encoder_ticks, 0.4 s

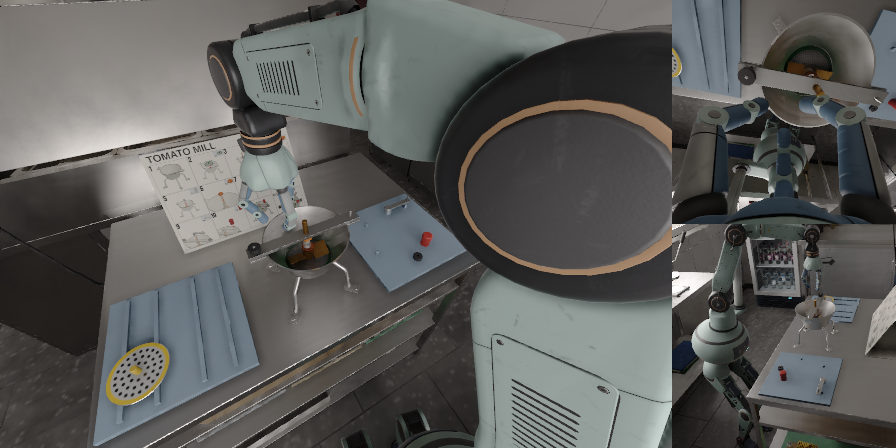R joints -24 10 83 -4 79 123, 435 188 284, 0 0 -100, -15 -99 0, 42, tips 0 -29 146, 25 14 147, -25 14 146. Torso joints 243. Base. Camera 51 186 632, 67 -20 -71, -29 -96 0
1771,2167,2988,2006,2942,3450,42,0,-29,146,25,14,147,-25,14,146,243,0,0,2048

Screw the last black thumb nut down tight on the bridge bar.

1910,2111,3077,2028,2905,3138,42,0,-29,146,26,14,147,-25,14,146,243,0,0,2048
